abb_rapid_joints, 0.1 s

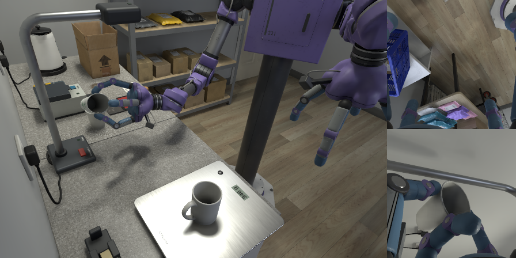R joints 14 13 89 89 51 -82, 741 -539 199, 70 -69 16, -45 -25 86, 54, tips 0 -36 177, 139 0 161, 0 38 179, 26 0 113. L joints 91 -11 16 56 -151 137, 761 145 310, -10 14 -99, -42 -90 -8, 195, tips 0 110 179, 110 0 179, 0 -110 179, -110 0 179. Camera 1323 -65 642, -78 -20 -60, -30 95 8
T_ROB_R: MoveAbsJ [13.7,13.3,88.5,89.1,50.8,-81.6], vmax, fine, tool0;
T_ROB_R: g_MoveTo 54.0;
T_ROB_R: Set_thumb [0.0,-35.7,177.3];
T_ROB_R: Set_index [139.0,0.0,161.1];
T_ROB_R: Set_middle [-0.1,37.9,179.1];
T_ROB_R: Set_ring [25.8,0.0,112.9];
T_ROB_L: MoveAbsJ [91.3,-11.3,15.7,56.2,-151.5,137.1], vmax, fine, tool0;
T_ROB_L: g_MoveTo 195.4;
T_ROB_L: Set_thumb [0.0,109.8,178.8];
T_ROB_L: Set_index [109.8,0.0,178.8];
T_ROB_L: Set_middle [0.0,-109.8,178.8];
T_ROB_L: Set_ring [-109.9,0.0,178.8];

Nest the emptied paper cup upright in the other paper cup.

T_ROB_R: MoveAbsJ [11.4,19.0,92.7,97.5,60.4,-79.2], vmax, fine, tool0;
T_ROB_R: g_MoveTo 39.6;
T_ROB_R: Set_thumb [0.0,-30.3,175.2];
T_ROB_R: Set_index [139.4,0.0,160.9];
T_ROB_R: Set_middle [0.0,29.4,176.0];
T_ROB_R: Set_ring [25.7,0.0,113.2];
T_ROB_L: MoveAbsJ [91.3,-11.3,15.8,56.3,-151.6,137.2], vmax, fine, tool0;
